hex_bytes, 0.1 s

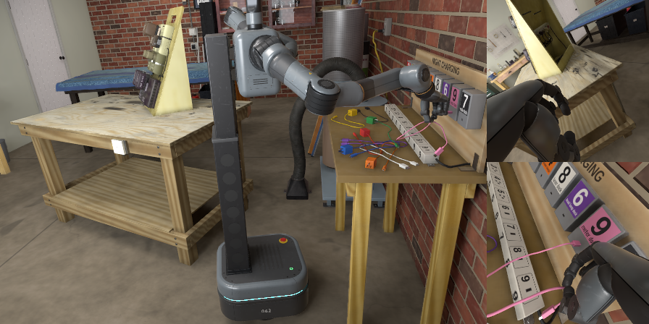R 661 417 1227, 13 99 -4, 88 -10 47, 0, tips 17 37 108, 24 49 109, 6 45 64, -14 43 56. L 142 377 2034, -7 98 17, 85 14 -51, 14, tips 17 -25 108, 26 -67 109, 6 -44 75, -13 -40 66. Base. Camera 1438, -3 39 92, 100 8 0

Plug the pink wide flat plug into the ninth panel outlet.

8387F5760800800800FFF800800800800800800800800800800800800800800800800800800DC2800800800800800800800800800800800800800800800
